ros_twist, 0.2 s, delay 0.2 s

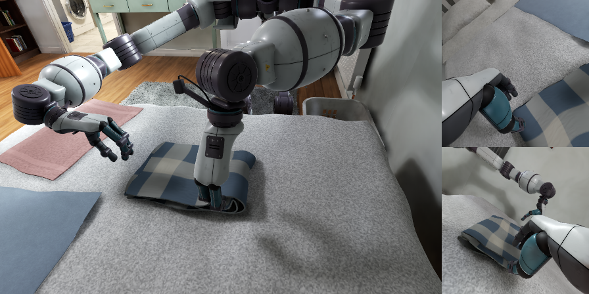R 901 -355 95, 5 43 -90, 3 90 43, 41, tips 21 27 153, 30 89 155, 6 89 154. L 981 -38 123, -39 2 -92, -92 4 39, 60, tips 22 -18 153, 30 -98 155, 5 -98 155. Camera 1357 72 544, -75 -20 -63, -22 98 -5

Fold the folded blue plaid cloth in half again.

right_twist: {linear: {x: -0.001, y: 0.000, z: 0.004}, angular: {x: 0.00, y: 0.00, z: 0.00}}
right_gripper: {position: 0.050}
right_thumb: {thumb_x: 0.000, thumb_y: 0.000, thumb_z: 0.000}
right_index: {index_x: 0.000, index_y: 0.000, index_z: 0.000}
right_middle: {middle_x: 0.000, middle_y: 0.000, middle_z: 0.000}
left_twist: {linear: {x: 0.000, y: 0.000, z: 0.000}, angular: {x: 0.00, y: 0.00, z: 0.00}}
left_gripper: {position: 0.060}
left_thumb: {thumb_x: 0.000, thumb_y: 0.000, thumb_z: 0.000}
left_index: {index_x: 0.000, index_y: 0.000, index_z: 0.000}
left_middle: {middle_x: 0.000, middle_y: 0.000, middle_z: 0.000}
